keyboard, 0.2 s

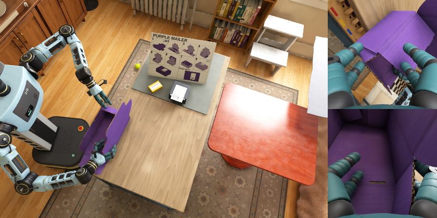R -268 1273 348, 44 34 83, 90 -16 -41, 70, tips 18 -42 131, 19 44 131, -19 44 131, -19 -43 131. L -304 1215 599, 50 68 -54, 46 -73 -50, 63, tips 18 41 132, 19 -38 132, -19 -39 132, -19 41 132. Base. Camera 2094, 4 90 43, 100 -5 0

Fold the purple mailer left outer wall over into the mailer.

R> x15 L> d15 f7 s15 i5 e3 j4 x11 thumb 0 15 1 index 0 -23 2 middle 0 -24 2 ring 0 22 1
